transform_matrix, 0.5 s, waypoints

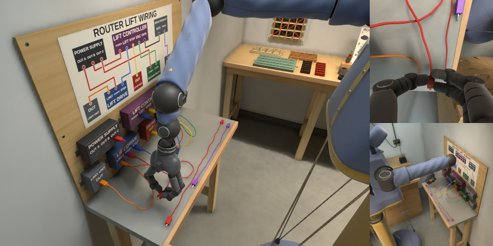R 625 226 77, 3 20 -98, -100 9 -1, 6, tips 0 -16 159, 15 9 160, -15 15 160. Base. Camera 332 683 768, 33 -74 -58, -91 -41 0
matrix: -0.084 -0.996 0.026 0.625 -0.975 0.088 0.205 0.226 -0.206 -0.008 -0.978 0.077; gripper: 0.006; thumb: 0.000 -0.016 0.159; index: 0.015 0.009 0.160; middle: -0.015 0.015 0.160
base: 0.000 0.000 0.000

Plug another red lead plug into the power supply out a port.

matrix: -0.437 -0.894 0.100 0.647 -0.874 0.448 0.187 0.237 -0.212 -0.006 -0.977 0.132; gripper: 0.000; thumb: 0.000 0.011 0.139; index: 0.015 -0.012 0.147; middle: -0.015 -0.008 0.146
